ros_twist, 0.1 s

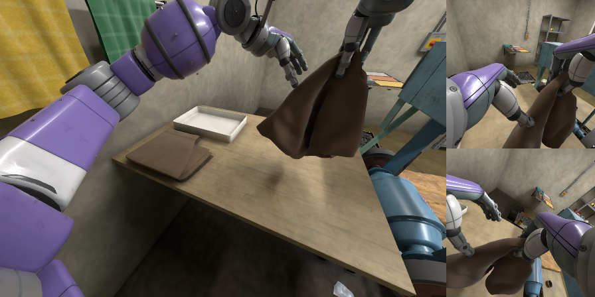R 649 14 363, 11 2 -99, 99 1 11, 3, tips 15 33 125, 22 52 126, 4 51 126, -13 49 123. L 652 100 342, 14 -66 -74, -98 -1 -18, 84, tips 15 3 125, 21 -96 125, 4 -96 125, -12 -96 122. Base. Head 31 37. Camera 188 45 422, 68 42 -60, 52 -85 0

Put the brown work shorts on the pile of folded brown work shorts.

right_twist: {linear: {x: 0.000, y: 0.000, z: 0.000}, angular: {x: 0.00, y: 0.00, z: 0.00}}
right_gripper: {position: 0.000}
right_thumb: {thumb_x: 0.000, thumb_y: 0.000, thumb_z: 0.000}
right_index: {index_x: 0.000, index_y: 0.000, index_z: 0.000}
right_middle: {middle_x: 0.000, middle_y: 0.000, middle_z: 0.000}
right_ring: {ring_x: 0.000, ring_y: 0.000, ring_z: 0.000}
left_twist: {linear: {x: -0.052, y: 0.091, z: -0.049}, angular: {x: 0.00, y: 0.00, z: 0.00}}
left_gripper: {position: 0.096}
left_thumb: {thumb_x: 0.000, thumb_y: 0.000, thumb_z: 0.000}
left_index: {index_x: 0.000, index_y: 0.000, index_z: 0.000}
left_middle: {middle_x: 0.000, middle_y: 0.000, middle_z: 0.000}
left_ring: {ring_x: 0.000, ring_y: -0.010, ring_z: 0.001}
cmd_vel: {linear: {x: 0.000, y: 0.000}, angular: {z: 0.00}}
head: {pan: 0.00, tilt: 0.00}
